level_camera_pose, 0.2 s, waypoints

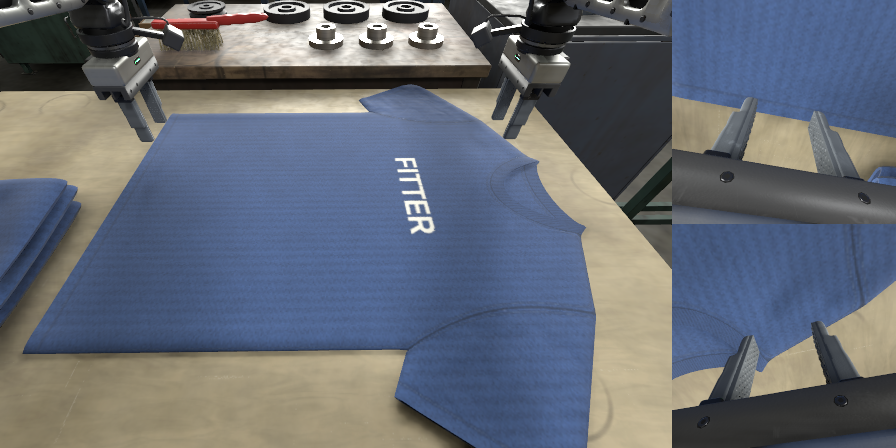R 297 300 502, 0 100 0, 1 0 100, 51. L -320 300 494, 0 100 0, 0 0 -100, 50. Base. Head 0 49. Camera 1152, 0 75 66, 100 0 0
R574575376500600500501500600051 L420575374500600500500500400050 B500500500 E500500

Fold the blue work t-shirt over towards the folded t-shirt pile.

R575577377500600500501500600051 L420577375500600500500500400050
